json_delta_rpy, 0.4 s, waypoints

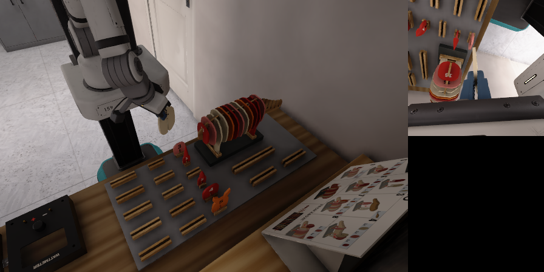R 359 76 1015, -17 38 -91, -92 -40 0, 5. Base. Camera 853 -107 1495, -55 38 -74, 55 84 3

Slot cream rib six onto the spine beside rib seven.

{"arm": {"position": {"x": 26.6, "y": 146.5, "z": 55.0}, "rotation": {"roll": 0.5, "pitch": 0.1, "yaw": 25.2}, "grip": 0.00}, "base": {"forward": -0.2, "left": 0.0, "turn_left": 0.0}}
